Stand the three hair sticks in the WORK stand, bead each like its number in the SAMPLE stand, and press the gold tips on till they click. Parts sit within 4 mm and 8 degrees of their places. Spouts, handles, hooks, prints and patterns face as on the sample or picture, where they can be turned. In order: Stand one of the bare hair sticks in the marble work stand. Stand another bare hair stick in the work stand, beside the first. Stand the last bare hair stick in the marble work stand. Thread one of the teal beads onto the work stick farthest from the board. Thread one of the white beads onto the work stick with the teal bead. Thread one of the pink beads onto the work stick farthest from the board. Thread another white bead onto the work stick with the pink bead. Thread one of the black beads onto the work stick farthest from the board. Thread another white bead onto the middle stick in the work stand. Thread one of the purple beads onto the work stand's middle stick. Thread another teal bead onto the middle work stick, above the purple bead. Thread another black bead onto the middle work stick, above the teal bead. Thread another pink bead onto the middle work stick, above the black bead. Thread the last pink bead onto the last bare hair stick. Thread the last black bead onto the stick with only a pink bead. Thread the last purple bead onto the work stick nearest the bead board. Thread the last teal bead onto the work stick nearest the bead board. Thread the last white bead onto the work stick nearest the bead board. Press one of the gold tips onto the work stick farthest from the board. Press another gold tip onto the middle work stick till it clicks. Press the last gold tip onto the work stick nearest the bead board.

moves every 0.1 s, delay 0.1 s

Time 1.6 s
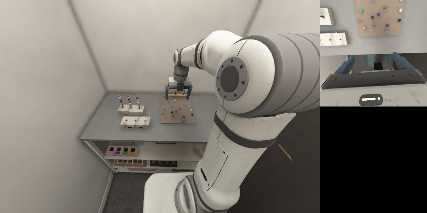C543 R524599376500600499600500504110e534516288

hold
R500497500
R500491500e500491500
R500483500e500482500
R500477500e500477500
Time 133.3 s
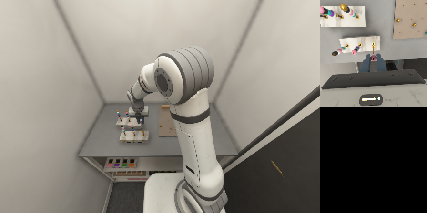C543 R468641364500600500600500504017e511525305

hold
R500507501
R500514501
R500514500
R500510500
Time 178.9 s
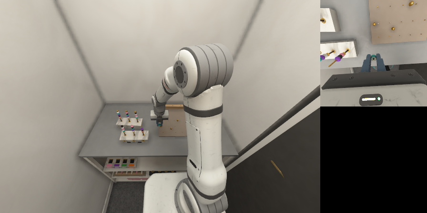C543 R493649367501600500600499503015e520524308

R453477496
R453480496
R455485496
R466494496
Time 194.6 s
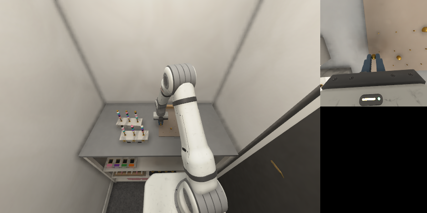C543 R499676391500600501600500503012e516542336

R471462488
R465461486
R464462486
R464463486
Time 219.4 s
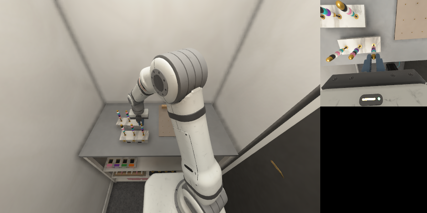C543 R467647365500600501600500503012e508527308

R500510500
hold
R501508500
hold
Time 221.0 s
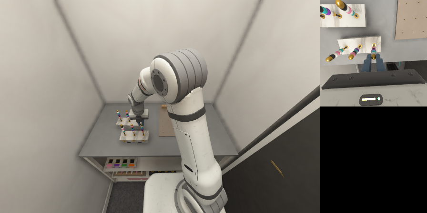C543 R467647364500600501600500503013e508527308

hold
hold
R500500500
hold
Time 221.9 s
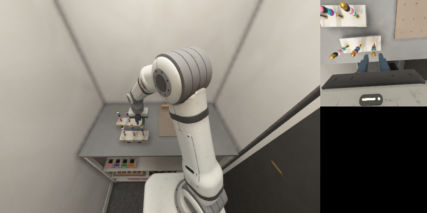C543 R465640363500600501600500503037e510524304

R472467484500500499540
R466468481500500500540
R470474482499500500540
R478481487499500500540
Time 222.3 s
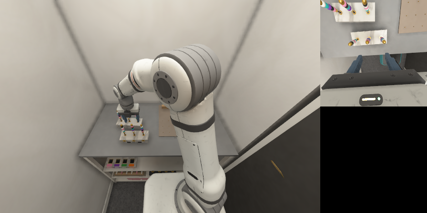C543 R453626356500600501600500503073e510522298

R489490493499500500536
hold
R500500500
hold
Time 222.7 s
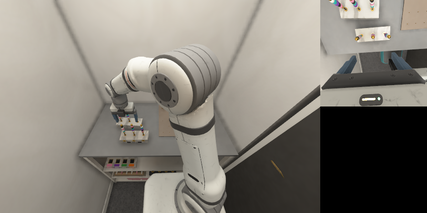C543 R450624354500600500600500503109e509522296

hold
hold
hold
hold
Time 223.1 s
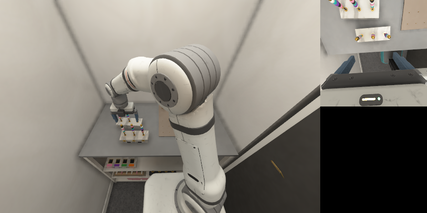C543 R450624354500600500600500503109e509522297

hold
hold
hold
hold
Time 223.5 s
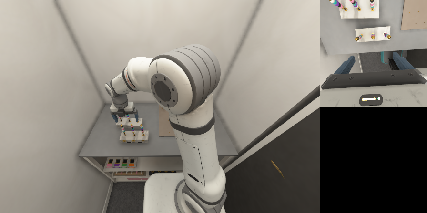C543 R450624354500600500600500503109e509522297

done
